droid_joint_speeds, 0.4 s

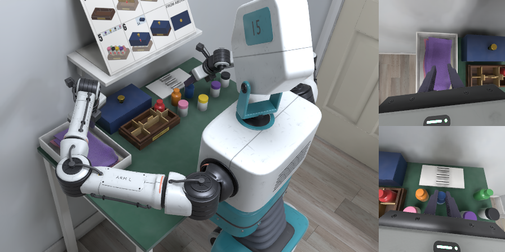R joints 60 68 -68 111 -131 66 -124, 558 -362 86, 58 -8 -81, -14 -99 0, 24. L joints 87 34 -83 85 78 -79 -122, 602 150 141, 30 -12 -95, 10 -98 15, 37. Torso joints 327. Base. Camera -263 754 1194, 41 -58 -70, -76 -64 8

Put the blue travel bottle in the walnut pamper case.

[0.25, 0.02, 0.15, 0.18, 0.27, 0.36, -0.08, 0.86, 0.00, 0.00, 0.00, 0.00, 0.00, 0.00, 0.00, 0.71, 0.000, 0.000, 0.000, 0.000]
